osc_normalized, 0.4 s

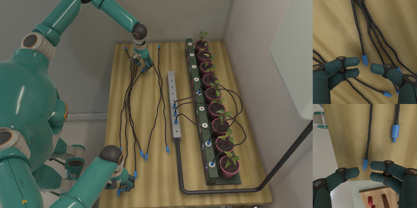R 381 -269 37, -3 -4 -100, 100 -4 -3, 18, tips 0 -19 130, 12 17 131, -12 17 131. L 499 376 37, 1 6 -100, -74 67 3, 18, tips 0 18 130, 12 -17 131, -12 -17 131. Base. Camera 504 -645 1009, 4 62 -78, 100 -7 -1

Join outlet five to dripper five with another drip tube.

[0.008, 0.045, -0.165, 0.007, 0.007, -0.006, 0.71, 0.000, 0.000, 0.000, 0.000, 0.000, 0.000, 0.000, 0.000, 0.000, -0.030, -0.036, -0.169, 0.001, 0.001, 0.061, 0.71, 0.000, 0.000, 0.000, 0.000, 0.000, 0.000, 0.000, 0.000, 0.000, 0.000, 0.000, 0.000]
